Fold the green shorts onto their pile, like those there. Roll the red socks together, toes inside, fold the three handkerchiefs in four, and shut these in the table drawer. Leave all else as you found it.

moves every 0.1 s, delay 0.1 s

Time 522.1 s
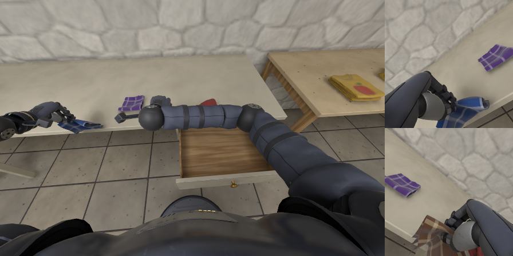C554 R462608351497595531492469595000t515536624i521552625m504551626r487547622l473549610e545581321 L365607344498595531508531405000t515461625i522448626m504449626r487453621l473451609e359557227 E495555

Le502513499
Le502514499
Le503517499
Le504520499
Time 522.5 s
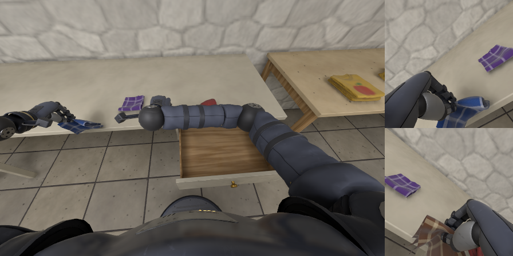C554 R462608351497595531492469595000t515536624i521552625m504551626r487547622l473549610e545581321 L365608344497595531508531405000t515461625i522448626m504449626r487453621l473451609e360563226 E495555

Le505522499
Le506525500
R501500500 Le508529501
R510500496498500500500 L512500496498500500500
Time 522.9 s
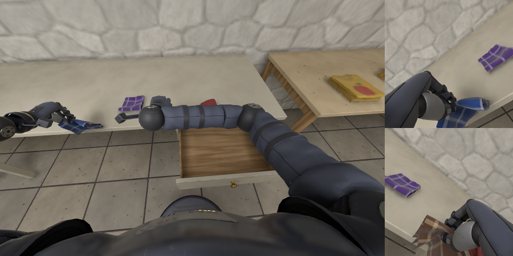C554 R462608351497595531492469595000t515536624i521552625m504551626r487547622l473549610e546581321 L365608344498595531508531405000t515461625i522448626m504449626r487453621l473451609e362574226 E495555

R522502490496500499500 L527500492496500499500
R529503488494500499500 L535500489495500499500
R530502488494500500500 L537500488495500500500
R529503488494500500500 L536501489495500500500
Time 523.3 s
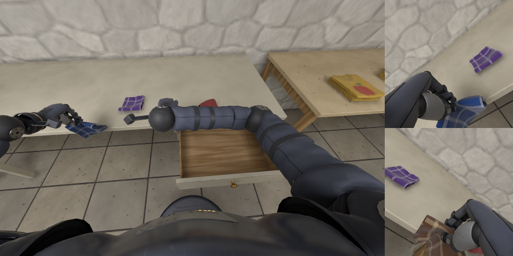C554 R473609346498597524492476597000t515536624i521552625m504551626r487547622l473549610e555584320 L378608339498597525508525403000t515461625i522448626m504449626r487453621l473451609e363576226 E495555

R529504489494500499500 L535502490494500499500
R529504490494500499500e527501497 L535501491494500499500
R530504490494500499500e528500496 L537501492495500499500
R530504491495500499500e528501494 L537501493495500500500e498497516
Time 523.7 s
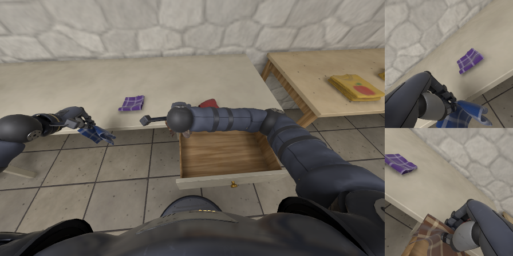C554 R486611341499599515492485598000t515536624i521552625m504551626r487547622l473549610e567585318 L394609335499599517508517402000t515461625i522448626m504449626r487453621l473451609e362574230 E495555

R530505491495500499500e529501492 L536502493495500500500
R530505492495500500500 L536503494495500499500
R530504493495500500500 L537503495496500499500
R530504494496500499500 L537502495496500499500
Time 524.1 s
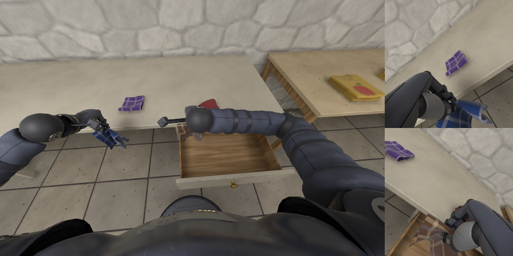C554 R499613337499600508492492599000t515536625i521552625m504551626r487547622l473549610e581586314 L410610332499599510509510401000t515461625i522448626m504449626r487453621l473451609e364580239 E495555

R531505494496500499500 L537502496496500500500
R531505494496500500500 L537502496497501500500
R531506494496500499500 L537503497497501499500e518522531
R531505495496500499500e531492484 L537503497496500499500e519519532
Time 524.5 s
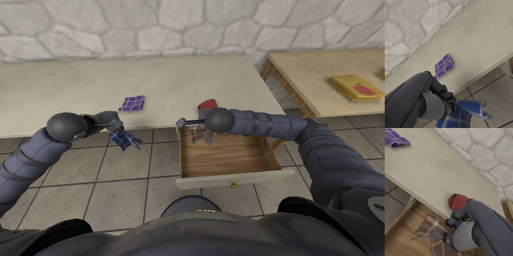C554 R512615334500600503492497600000t515536625i521552625m504551626r487547622l473549610e594585307 L426611330500600505508505400000t515461625i522448626m504449626r487453621l473451609e371592252 E495555

R531505495496500500500e532490482 L537503497496500500500e523520533
R530506495496500500500e531490480 L537504497497500500500
R531507496496500499500 L537505497497500500500
R531506496496500499500 L537504498496500500500
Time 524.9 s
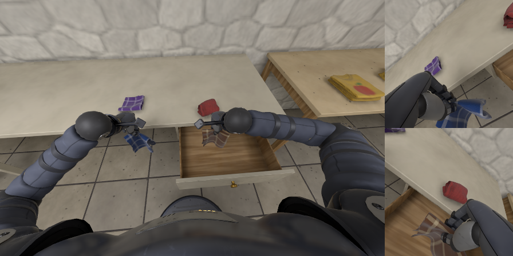C554 R526618332501600497492503600000t515536625i521552625m504551626r487547622l473549610e608580298 L442613328500600500508500400000t515461625i522448626m504449625r487453621l473451609e382600265 E495555

R530507495496500500500 L537505498496500499500
R530508495496500500500 L537505498497500499500
R530508495496500500500 L536506497497500500500
R530508495496500500500 L536506497496500500500
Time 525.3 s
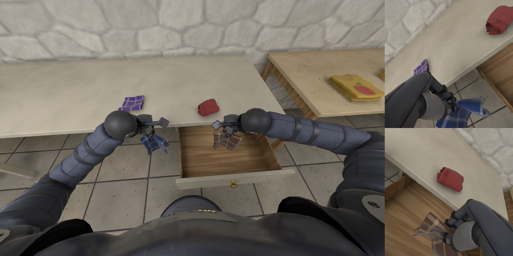C554 R539621329501600491492509599000t515536625i521552625m504551626r487547622l473549610e619575287 L458615327500600495509495401000t515461625i522448626m504449625r487453621l473451609e396607276 E495555

R530509494496500499500 L536507498496500499500
R529511494496501499500 L536508498496500499500
R529512494495501500500 L536508497496500500500e526500519
R529512495495500500500 L536509497496500500500e520493521
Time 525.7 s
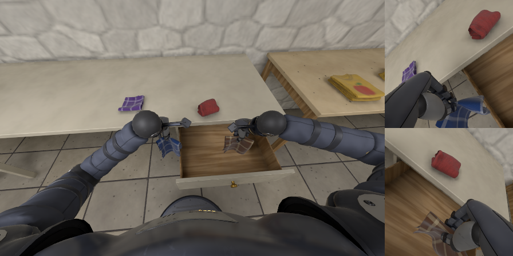C554 R550625327501599485492515599000t515536625i521552625m504551626r487547622l473549610e625570278 L472618325501599489508489401000t515461625i522448626m504449625r487453621l473451609e407610282 E495555

R528513495495500500500 L535510497496500499500e520493520
R526516495495500499500 L534512497495500499500e524499514
R525518494495500499500 L533515497495500499500e527503508
R522521493495500499500 L532518497495500499500e522500508
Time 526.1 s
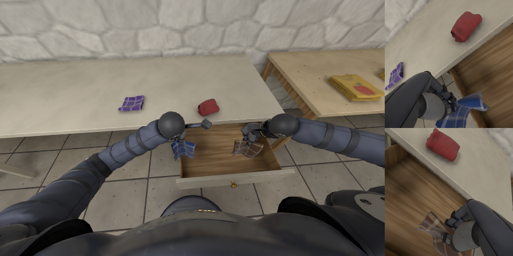C554 R564633324502597476492524597000t515536625i521552625m504551626r487547622l473549610e631563267 L489624323501598482509482402000t515461625i522448626m504449625r487453621l473451609e420608291 E495555

R517524492494500500500 L531521496494500499500e516494511
R510527492494500500500 L525525496494500499500e509491512
R504529493494500499500 L520529496493500499500e504491510
R501530493494500499500 L512532495493500499500e498492507
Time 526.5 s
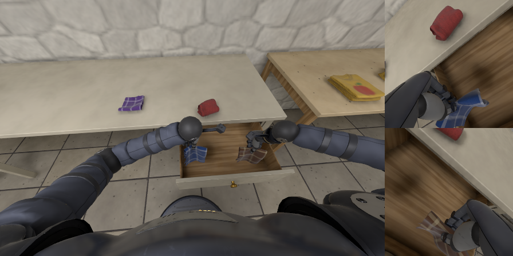C554 R569644320503595468492532594000t515536625i521552625m504551626r487547622l473549610e631564266 L501635321502596472508472404000t515461625i522448626m504449625r487453621l473451609e425605296 E495555

R500530494494500499500 L504534494494500499500e494497501
R500521496 L500536493494500499500e494505494
L500536493494500499500e497510490
L499524495
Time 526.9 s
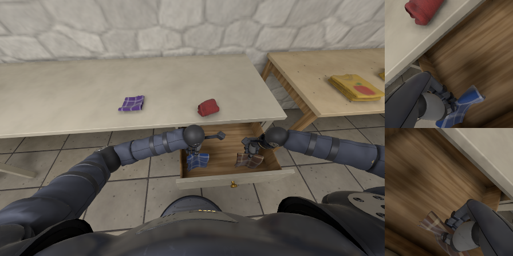C554 R569653318503593463493537592000t515536625i521552625m504551626r487547622l473549610e630568268 L502650318503593463508463407000t515461625i522448626m504449625r487453621l473451609e424606294 E495555

L499509498
hold
hold
hold
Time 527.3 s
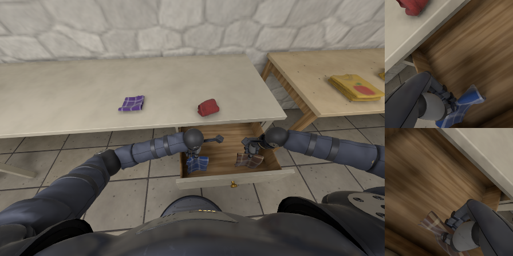C554 R569653318503593463493537593000t515536625i521552625m504551626r487547622l473549610e629568268 L502653318503593463508463408000t515461625i522448626m504449625r487453621l473451609e424607293 E495555

hold
L500499500
hold
L501499500
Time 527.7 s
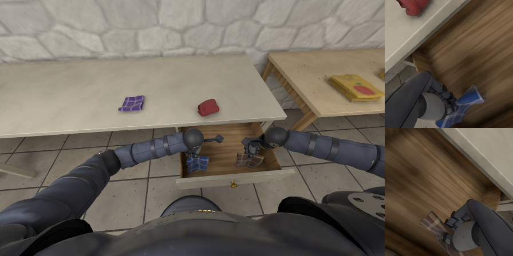C554 R569653318503593463493537593000t515536625i521552625m504551626r487547622l473549610e630568268 L502653318503593463508463408000t515461625i522448626m504449625r487453621l473451609e424607293 E495555

hold
hold
hold
hold
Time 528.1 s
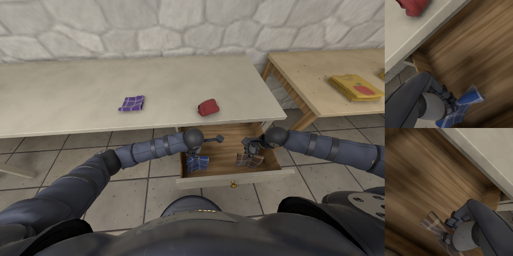C554 R569653318503593463493537593000t515536625i521552625m504551626r487547622l473549610e630568268 L502652318503593463508463408000t515461625i522448626m504449625r487453621l473451609e424607293 E495555

hold
hold
hold
hold
hold
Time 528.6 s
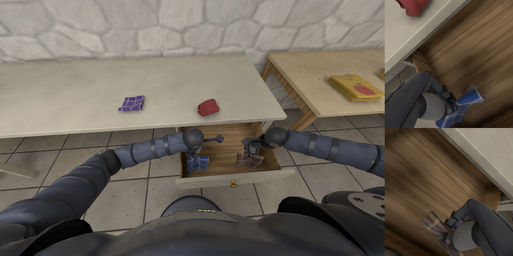C554 R569653318503593463493537593000t515536625i521552625m504551626r487547622l473549610e630568268 L502652318503593463508463408000t515461625i522448626m504449625r487453621l473451609e424607293 E495555

hold
R497506500495500500500 L499506501495500499500
R495512501491500500500 L498512502491500499500
R495513502490500499500 L498513504489500499500
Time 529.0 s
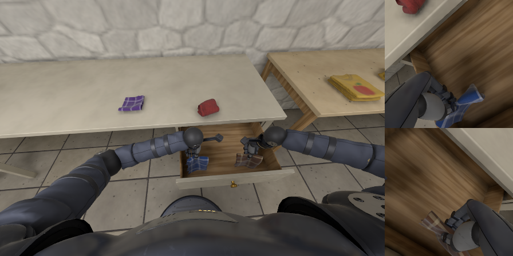C554 R568655318503590457493543590000t515536625i521552625m504551626r487547622l473549610e628571271 L502655318504590457508457410000t515461625i522448626m504449625r487453621l473451609e424607293 E495555

R496511502490500499500 L498512504489500499500
R497509503491500499500 L498509506491500499500
R498507505494500499500 L499506507494500499500
R498504509497500499500 L499503511
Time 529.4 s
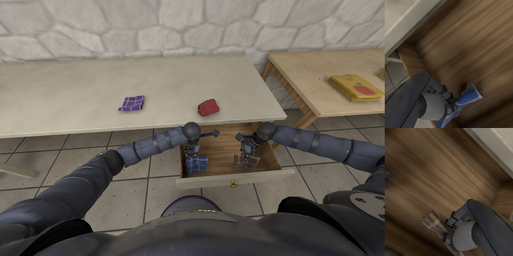C554 R567659319504584446493555583000t515536625i521552625m504551626r487547622l473549610e624576276 L501659320505583445507445417000t515461625i522448626m504449625r487453621l473451609e426607293 E495555

R499502513 L499502513500500500500
R499501515 L498501514
R498501514501500500500e495501509 L498501514501500500500
R498501514502500500500 L499501514502500500500
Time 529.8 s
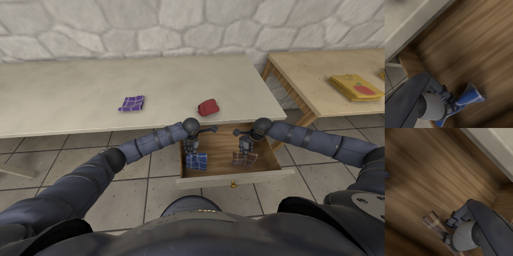C554 R566660325505583445493555583000t515536625i521552625m504551626r487547622l473549610e622577280 L500659326505583445507445417000t515461625i522448626m504449625r487453621l473451609e427606295 E495555

R499501514503500500500 L499502514503500500500
R499503513504500501500 L499503513505500501500
R499504512506500501500 L499504512506500501500
R499506511507500501500 L499505512507500501500
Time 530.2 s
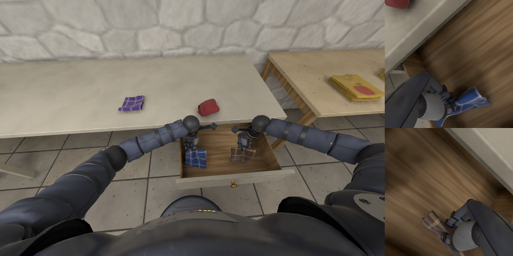C554 R566661331504587450493550586000t515536625i521552625m504551626r487547622l473549610e621578282 L500661332504587450507450414000t515461625i522448626m504449625r487453621l473451609e428605296 E495555

R499506510507500500500 L498506510507500500500
R499504506505500500500 L499504506
hold
hold
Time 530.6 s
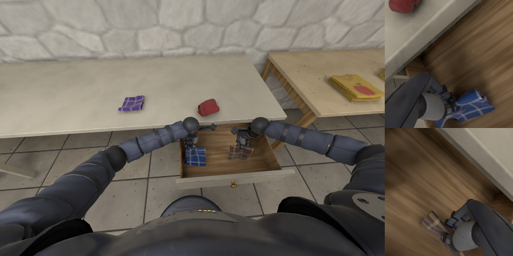C554 R565663334504590456493544590000t515536625i521552625m504551626r487547622l473549610e620579281 L500663335504590456507456411000t515461625i522448626m504449625r487453621l473451609e428605296 E495555

hold
hold
hold
L500501500
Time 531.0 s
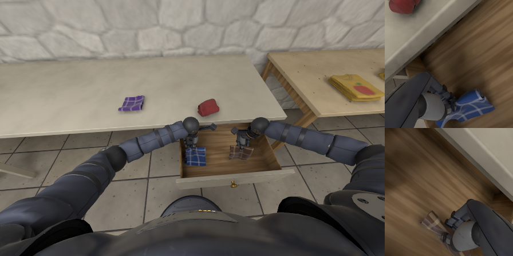C554 R565663334504590456493544590000t515536625i521552625m504551626r487547622l473549610e620579281 L500663335504590456507456411000t515461625i522448626m504449625r487453621l473451609e428605296 E495555

hold
hold
hold
hold
